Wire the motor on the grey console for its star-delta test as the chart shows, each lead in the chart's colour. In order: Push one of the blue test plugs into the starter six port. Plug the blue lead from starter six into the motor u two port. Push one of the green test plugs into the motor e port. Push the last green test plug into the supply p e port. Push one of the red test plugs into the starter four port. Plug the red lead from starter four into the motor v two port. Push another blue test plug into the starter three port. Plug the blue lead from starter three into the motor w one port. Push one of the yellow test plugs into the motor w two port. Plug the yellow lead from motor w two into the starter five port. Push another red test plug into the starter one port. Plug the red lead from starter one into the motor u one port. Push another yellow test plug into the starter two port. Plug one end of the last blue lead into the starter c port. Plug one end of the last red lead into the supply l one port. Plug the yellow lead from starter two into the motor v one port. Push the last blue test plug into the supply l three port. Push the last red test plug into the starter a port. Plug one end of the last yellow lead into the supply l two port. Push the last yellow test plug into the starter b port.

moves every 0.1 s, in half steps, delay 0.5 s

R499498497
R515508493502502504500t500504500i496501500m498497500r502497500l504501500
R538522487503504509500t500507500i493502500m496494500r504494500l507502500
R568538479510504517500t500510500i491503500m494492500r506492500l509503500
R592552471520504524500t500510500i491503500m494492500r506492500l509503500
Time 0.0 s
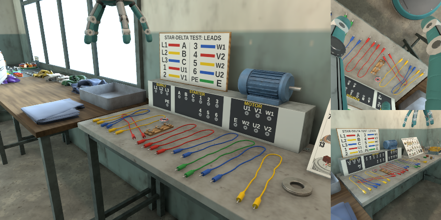C518 R466508430500600500456500590158t500410647i585472647m553573647r447573647l415472647e388402381

R604560465532500524500t500508500i490503500m494492500r506492500l510503500
R607562464542496519500t500506500i490503500m494491500r506491500l510503500
R605560463551494511500t500505500i490504500m494491500r506491500l510504500
R603560464557492502500t500506500i490504500m494491500r506491500l510504500
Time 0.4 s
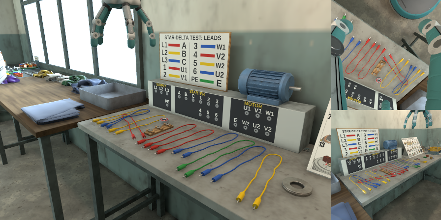C518 R471511429495600502458496591153t500416647i580474647m550568647r450568647l420474647e393403383

R600560464561492493500t500507500i490504500m493491500r506491500l510504500
R600562467562494484500t500507500i489503500m493491500r507491500l510503500
R600562467557496476500t500508500i489503500m493491500r507491500l511503500
R599562468549498471500t500508500i489503500m493491500r507491500l511503500
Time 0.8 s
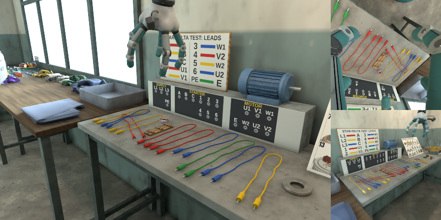C518 R494524423478594528460465585128t500426647i568478647m542558647r458558647l432478647e419412386

R591556473538500470500t500509500i489504500m493491500r507491500l511504500
R570544480524502475500t500509500i489504500m493491500r507491500l511504500
R547528488514502483500t500509500i489504500m493490500r507490500l511504500
R522510496t500510500i489504500m493490500r507490500l511504500
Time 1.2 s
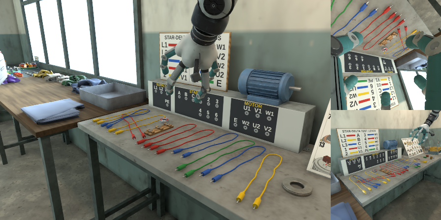C518 R517538416480574564452435559105t500435647i556482647m534547647r466547647l444482647e443430377

Rt500510500i489504500m493490500r507490500l511503500
R496496502499500497500t500511499i488504499m493490499r507490499l512503499
Rt500511499i488503499m493490499r507490499l512504499
Rt500511500i494502500m497495500r504495500l508503500
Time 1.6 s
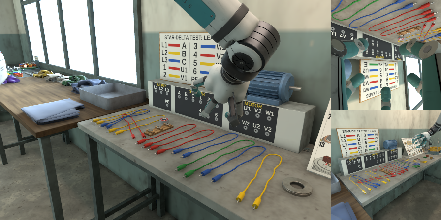C518 R536549411492558581439433542080t500446647i543486647m526536647r474536647l457486647e458451368

Rt500511500i495501500m497496500r503496500
Rt500511500i496501500m498497500r502497500l504501500
R497496501t500509499i498501499m499498499r501498499l502501499
Rt500512494i480507490m488483490r512483490l520506489
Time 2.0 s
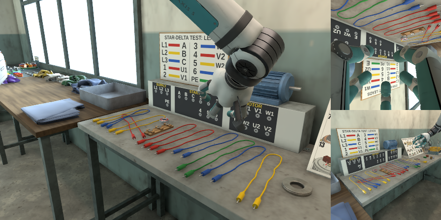C518 R537549411493557582437434541052t500458647i529491647m518525647r482525647l470490647e459454367

R496496499t500501500i499500500m499499500r501499500l501500500
Rt500501502
R497498501t500509496i490503494m494492494r506492494l510503494
Rt500498501i504499502m502504502r498504502l496499502
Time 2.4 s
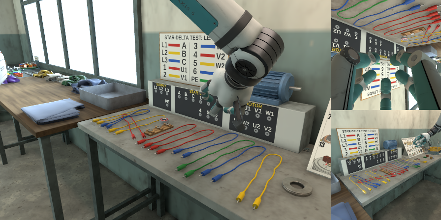C518 R537549411493557582437434541035t500472647i523492647m514519647r486519647l477493647e459454367

R497504501t500498501
R497516501e500520500
R498532499e500538500
R498544499t500500501e502548501
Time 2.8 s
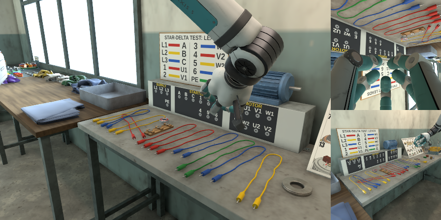C518 R537549411493557582437434541025t500477646i518494645m511515645r489515645l482494645e459453367

R498548499r499500500e503548499
R497546501m501500500e503546499
R497538501e500542500
R497536501e500542500
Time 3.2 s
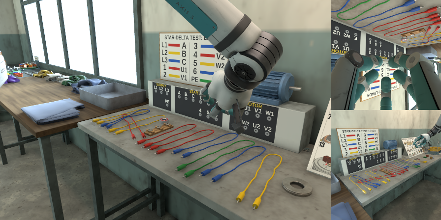C518 R537552411493558582437434542028t500478646i520493646m512518646r488518646l480493646e459455367

R497538501e500542500
R497536501e500540500
R498526499e497534501
hold
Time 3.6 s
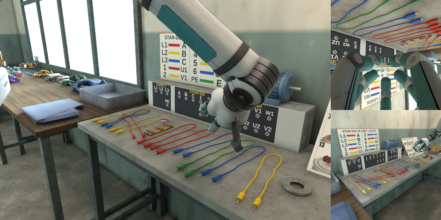C518 R537563411493557582437434541029t500478647i521493647m513518647r487518647l479493647e459465367

hold
hold
hold
hold
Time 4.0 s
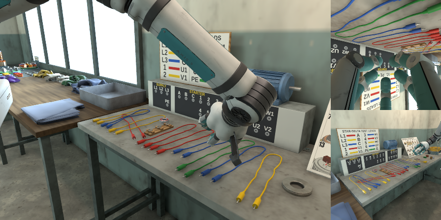C518 R537571411493557582438434541029t500478647i521493647m513518647r487518647l479493647e459474367

R486492517490506515500
R472484534480514530500
R463482547466522542500
R462484549454532549500
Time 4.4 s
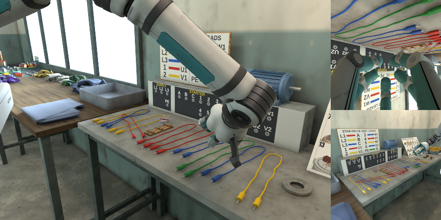C518 R537572411493557582438434542029t500478647i521493647m513518647r487518647l479493647e459476367

R464488546452540545500
R466490542451544539500
R468494539453548533500
R468498539455552527500
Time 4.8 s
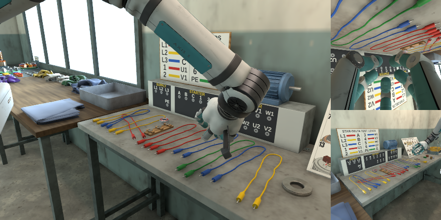C518 R533570415490565576452430553029t500478647i521493647m513518647r487518647l479493647e457472370

R470502537455554523500
R471508536458554515500
R472516534463556508500
R473520532465556505500
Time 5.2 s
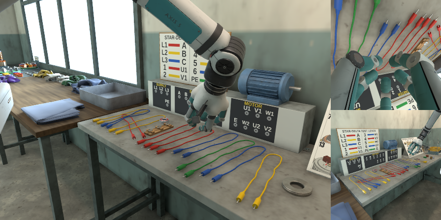C518 R526569425485584552494446584029t500478647i521493647m513518647r487518647l479493647e451462381

R473528532466558501500
R471536531468558497500
R472540530475552495500
R476540527482540495500
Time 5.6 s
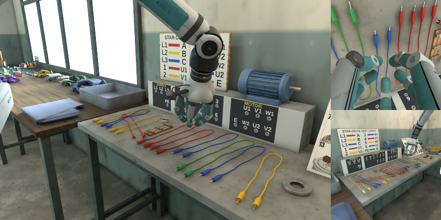C518 R520571432489595528537477590029t500478647i521493647m513518647r487518647l479493647e444456391

R483532518489526495500
R492514504
R497500498
hold
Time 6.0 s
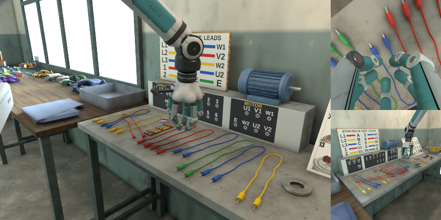C518 R514578439497600507572498570029t500478647i521493647m513518647r487518647l479493647e441455400

hold
hold
hold
R501498496
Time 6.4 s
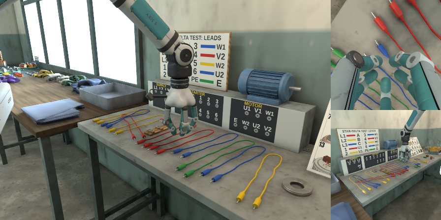C518 R511584442500600500582500558029t500478647i521493647m513518647r487518647l479493647e440457406

hold
R501500496
hold
R499498497
R498500499
R493518495
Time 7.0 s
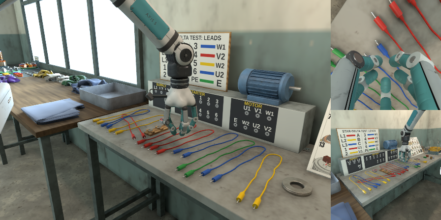C518 R511583442500600500582500558029t500478647i521493647m513518647r487518647l479493647e440457406

R490538490
R488550489499500502500
R487554491
R492544494
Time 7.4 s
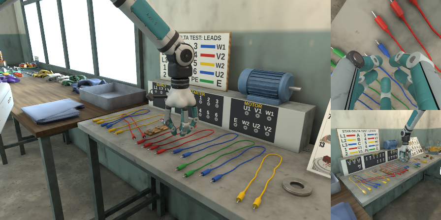C518 R512584442500600500582500558029t500478647i521493647m513518647r487518647l479493647e440457406

R496532495
R498524496
R498520499
R498510499
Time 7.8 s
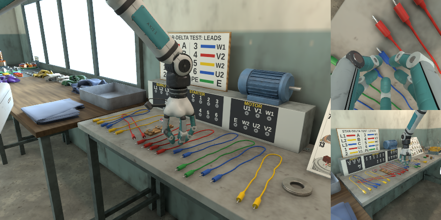C518 R510593441500600500582501558029t500478647i521493647m513518647r487518647l479493647e442460407

R499504497
hold
hold
Rl501500500
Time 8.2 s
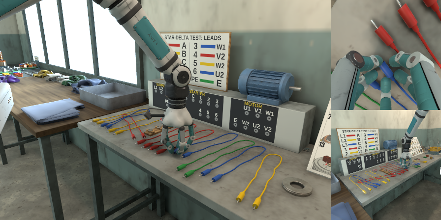C518 R509600440500600500582501558029t500478647i521493647m513518647r487518647l479493647e445464408

R498494499t500504500i496501500m498497500r502497500l504501500
R498486499t500505500i495502500m497496500r503496500l505501500
R499484497t500505500l505502500
R498486496t500501500i495502500m499500500r501500500l505502500
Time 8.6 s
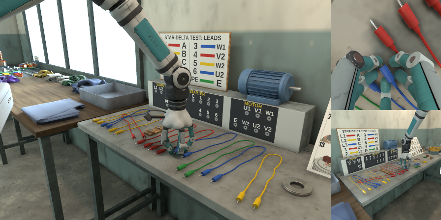C518 R509601440500600500582501558029t500478647i521493647m513518647r487518647l479493647e445465408

R498490496i495502500r500501499l505502500
R498494499i495501500l506502500
Ri494502499l506502499
Ri494502499l501500499
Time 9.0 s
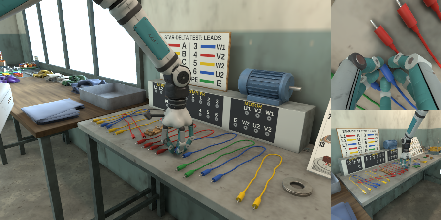C518 R509599440500600500582501558024t500481647i518494647m513516647r488516647l482494647e445465408

R499498497t500503498i496501497m497496497r503497498l504501497
hold
Rm497496498
Ri497500498m497498499r502498499
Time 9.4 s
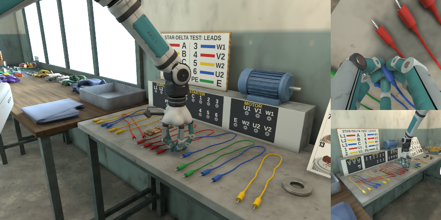C518 R509598440500600500582501558025t500481647i513496647m513517647r487517647l487496648e444463408

R501498498t500503499i495501497m496497498r503497498l506501497
R507496505t500507497i489503494m493492495r507492495l512503493
R512496508t500512495i483505490m489486491r511486491l519505489
R513496509t500512493i481505488m488486490r512486490l520505487
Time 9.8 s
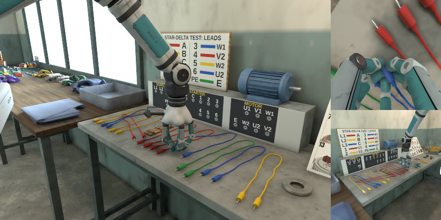C518 R509598440500600500582501558022t500483646i512497646m512515646r488516646l488496647e444463408

R513496506m488487490r511488491l519505488
Rt500506496i482505488r511489491l519506487
hold
R498498499
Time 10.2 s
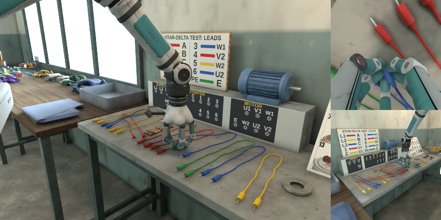C518 R510598441500600500582501558018t500485645i511498646m511513645r488514645l488497646e445464408

Rr512490491
Rt500508495i478507484m486486487r514487488l523507483
Rt500515490i469510474m480478478r520479480l532510473
R499494497t500516489i468510472m479477476r520478478l533510471
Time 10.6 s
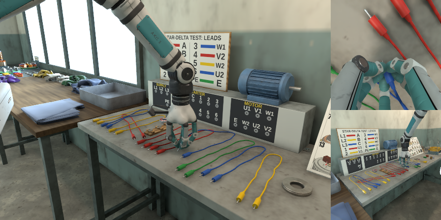C518 R512597442500600500582501558012t500490643i510497645m511511645r489511644l489497646e445465409

R501478498
R504460501t500514489i470509474l531509473
R503452502m480478477
R503456502
R503474499
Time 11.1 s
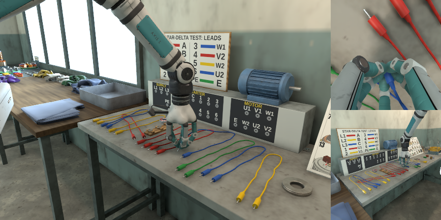C518 R512597443500600500582501558009t500492642i509498645m511510644r489510644l491498645e445465409

hold
R499498497
hold
R500494500503500499500
